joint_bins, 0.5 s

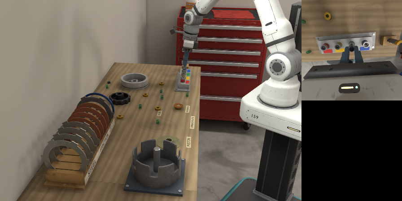R joints 96 23 114 8 36 -44, 25 -493 95, 7 -11 -99, -84 -53 0, 14. Torso joints 502. Base. Camera 1360 407 666, -69 -58 -44, -64 76 0

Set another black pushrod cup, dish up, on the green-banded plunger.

128 136 131 130 118 125 0 128 128 128 128
